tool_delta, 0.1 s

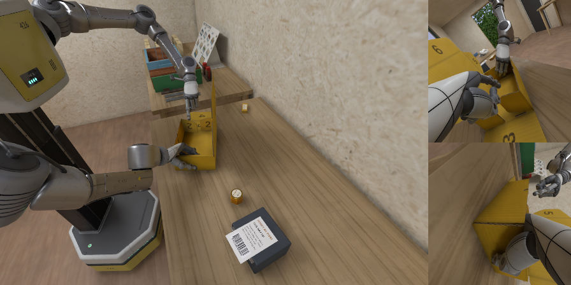R -112 584 518, 71 70 -7, 7 2 100, 3, tips 17 43 133, 25 62 134, 6 62 134, -11 63 131. L -139 526 807, 4 97 -24, -16 25 96, 0, tips 27 -85 102, 32 -120 131, 6 -43 70, -11 -41 63. Base. Camera 614, -4 67 74, 100 6 0

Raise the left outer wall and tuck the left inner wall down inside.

R503499504500497500497t506533483i497485493m500488494r500495498 L478542481501501503500t500500500i499501500m501500499r500500500 B500500500
